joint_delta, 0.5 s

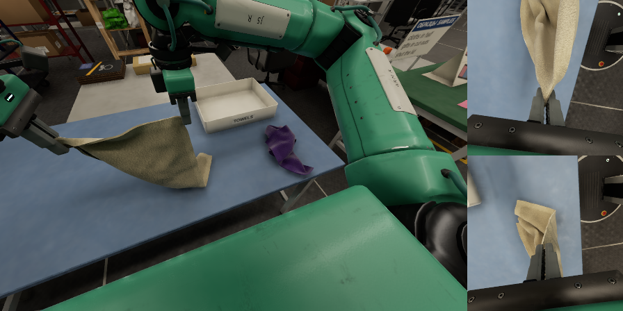R joints 106 24 -77 111 -69 98 -1, 448 -20 293, -1 7 -100, -100 -2 1, 3. L joints 102 56 -71 121 112 -106 -19, 445 239 292, 1 -7 -100, -100 -2 -1, 4. Torso joints 551. Base. Head -20 52. Camera 126 -25 535, 57 -21 -79, -34 -94 0

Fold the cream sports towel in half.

R500502500500500501499497 L500498500502501501504496 B500500500
